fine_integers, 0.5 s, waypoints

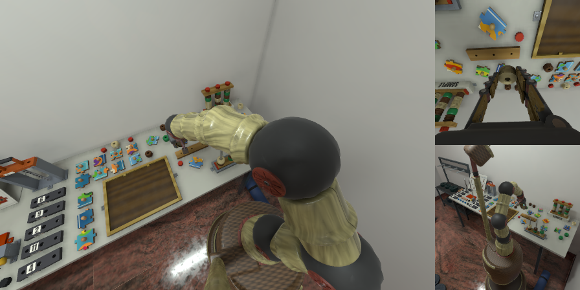R 526 308 178, 41 14 -90, -32 95 0, 42. Base. Head -9 56. Camera 45 183 825, 55 -9 -83, -16 -99 0
52620,30790,17751,-4335,26676,966,4177,0,0,0,-1593,9767

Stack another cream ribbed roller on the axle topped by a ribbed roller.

44848,12806,24526,-4323,26743,857,3224,-5,7,0,-1595,9767
